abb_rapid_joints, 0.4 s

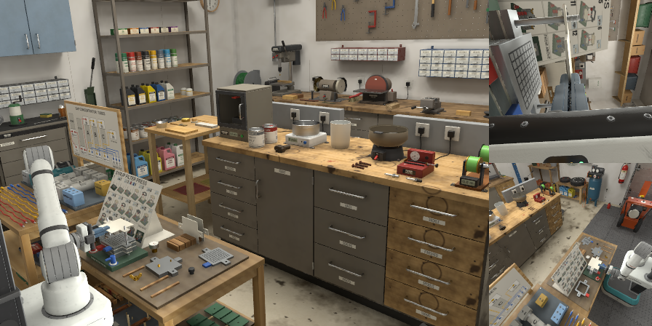R joints -72 41 140 -108 90 91, 384 308 154, 100 0 -1, 1 1 100, 2. Torso joints 418. Base. Camera -426 -1359 954, 68 68 -29, 70 -72 -5
MoveAbsJ [-71.8,41.4,139.8,-108.4,90.0,90.5], vmax, fine, tool0;
g_MoveTo 1.6;
Set_torso [417.7];
Set_base [0.0,0.0,0.0];

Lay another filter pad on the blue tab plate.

MoveAbsJ [-71.8,42.3,139.5,-108.4,89.8,91.2], vmax, fine, tool0;
g_MoveTo 0.5;
Set_base [0.1,0.0,0.0];
